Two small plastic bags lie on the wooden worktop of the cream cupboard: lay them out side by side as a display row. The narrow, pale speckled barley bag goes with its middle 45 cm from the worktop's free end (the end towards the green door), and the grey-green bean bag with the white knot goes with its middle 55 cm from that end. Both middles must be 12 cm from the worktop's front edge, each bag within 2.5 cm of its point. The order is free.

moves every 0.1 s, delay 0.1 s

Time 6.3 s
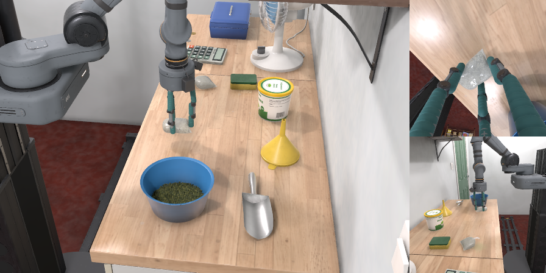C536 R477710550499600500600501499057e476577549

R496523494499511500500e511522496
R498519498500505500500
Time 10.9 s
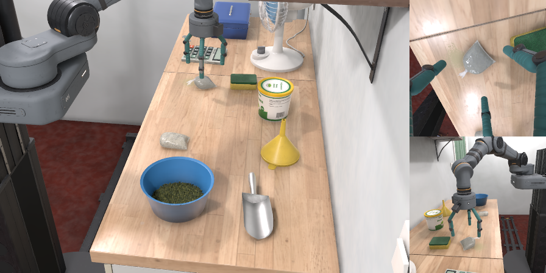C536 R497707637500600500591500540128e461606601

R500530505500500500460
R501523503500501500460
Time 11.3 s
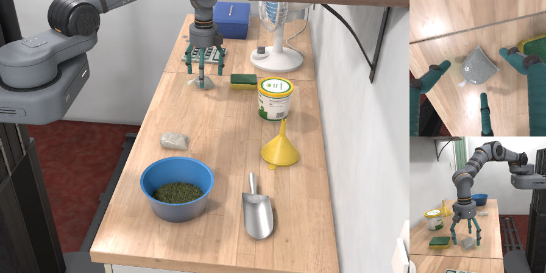C536 R497718639500600499592501540105e462615602

R500504500500500500460
R500502500500500500466
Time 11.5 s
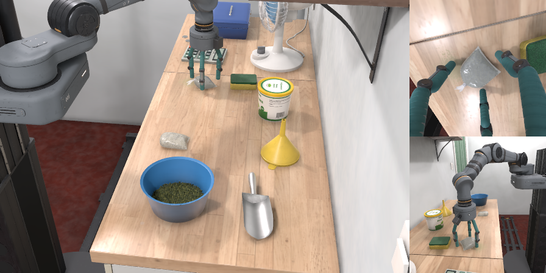C536 R497720639500600500592500540087e463616602

R500500500
hold
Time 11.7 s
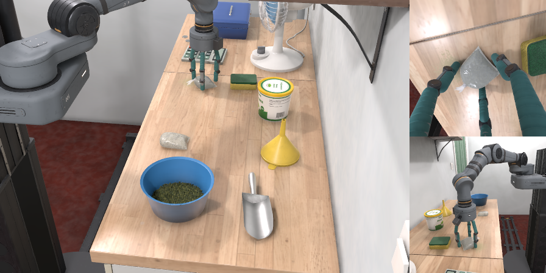C536 R497720639500600500592500540070e463615602

hold
hold
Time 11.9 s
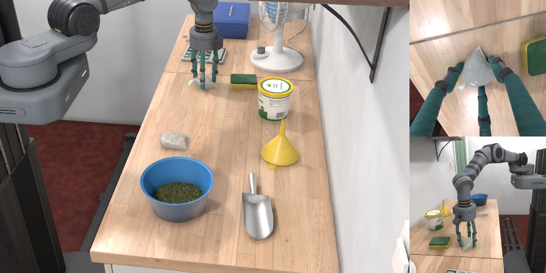C536 R497720639500600500592500540060e463615602

R500495500
R500488500
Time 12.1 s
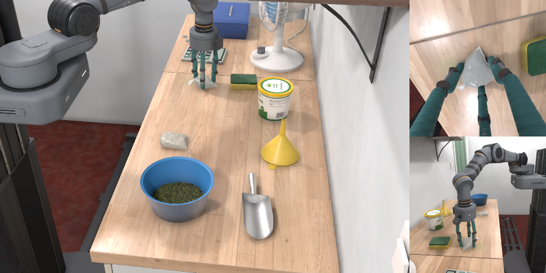C536 R497720639500600500592500540059e462615602

R500478498500502500500
R499472496500505500500
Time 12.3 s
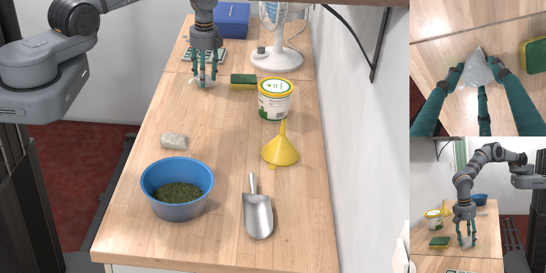C536 R497716639500600500592500540059e462611602

R497473491500507500500
R496479487500507500500
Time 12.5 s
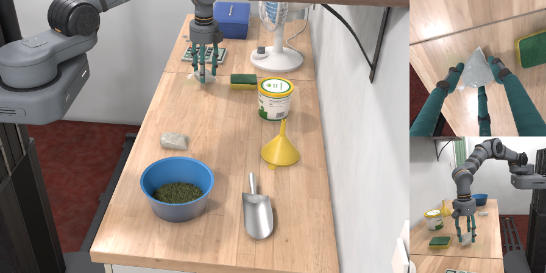C536 R497710638500600500593500536059e461605600

R497489490499505500500
hold
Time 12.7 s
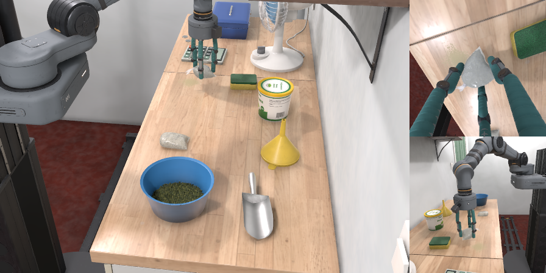C536 R496706635500600501595500531059e461601599

hold
hold
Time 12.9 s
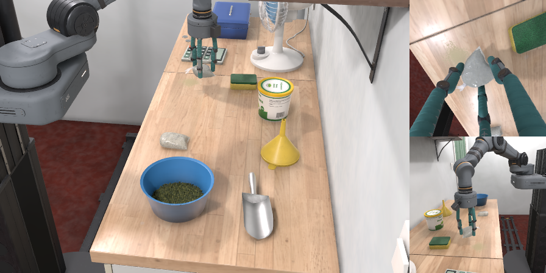C536 R496706635500600500595500530059e461601599

hold
hold
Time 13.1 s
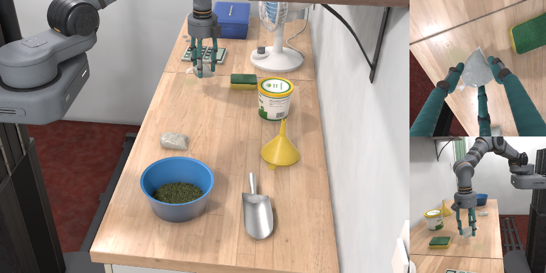C536 R496706635500600500595500530059e461601599

hold
hold
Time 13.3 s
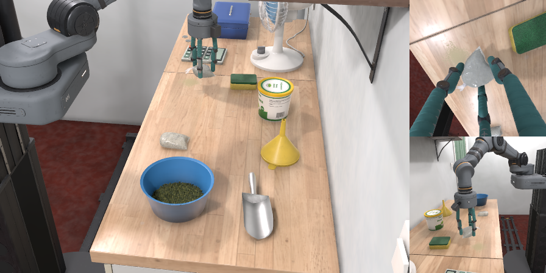C536 R496706635500600500595500530059e461601599

R497499488501503500500
R493499474501506500500
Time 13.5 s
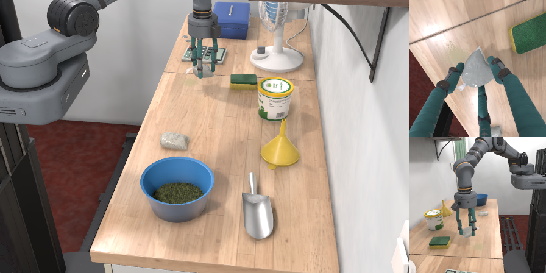C536 R495706633500600500596500528059e461599598

R489499459500508500500
R486499450500509501500
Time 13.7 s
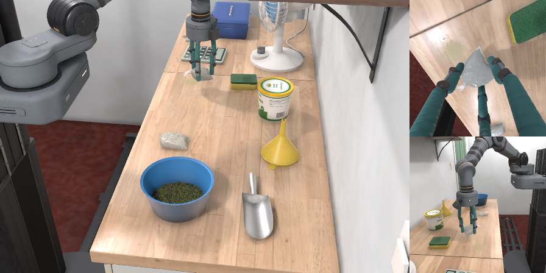C536 R493706625500600500597500523059e460593595

R485499445500509501500
R485500444499509501500
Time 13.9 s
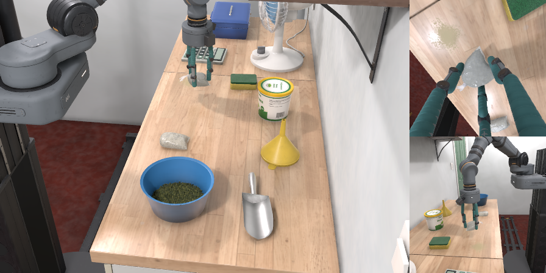C536 R491706613500600501599500516059e461587589

R484500445499509501500
R484500445499509501500
